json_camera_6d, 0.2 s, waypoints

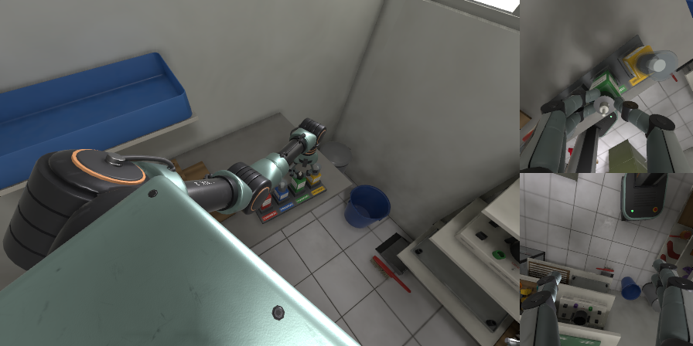R 516 358 368, 0 57 82, -77 -53 37, 126, tips 0 -75 146, 12 74 147, -12 74 147. L 166 4 888, 1 58 82, 98 14 -11, 19, tips 0 18 144, 12 -16 145, -12 -20 146. Base. Head 40 55. Camera 875, 0 -57 -82
{"right": {"position": [0.516, 0.358, 0.368], "rotation": [-0.641, 0.629, -0.439, -0.767, -0.526, 0.366], "gripper": 0.126, "thumb": [0.000, -0.075, 0.146], "index": [0.012, 0.074, 0.147], "middle": [-0.012, 0.074, 0.147]}, "left": {"position": [0.166, 0.004, 0.888], "rotation": [0.175, -0.806, 0.565, 0.985, 0.139, -0.106], "gripper": 0.019, "thumb": [0.000, 0.018, 0.144], "index": [0.012, -0.016, 0.145], "middle": [-0.012, -0.020, 0.146]}, "base": [0.000, 0.000, 0.000], "head": [0.696, 0.961]}

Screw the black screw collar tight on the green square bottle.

{"right": {"position": [0.517, 0.358, 0.368], "rotation": [-0.641, 0.629, -0.439, -0.767, -0.526, 0.367], "gripper": 0.126, "thumb": [0.000, -0.075, 0.146], "index": [0.012, 0.074, 0.147], "middle": [-0.012, 0.074, 0.147]}, "left": {"position": [0.165, 0.004, 0.888], "rotation": [0.624, -0.641, 0.447, 0.782, 0.509, -0.361], "gripper": 0.004, "thumb": [0.000, 0.001, 0.138], "index": [0.012, -0.006, 0.142], "middle": [-0.012, -0.005, 0.141]}, "base": [0.000, 0.000, 0.000], "head": [0.694, 0.961]}
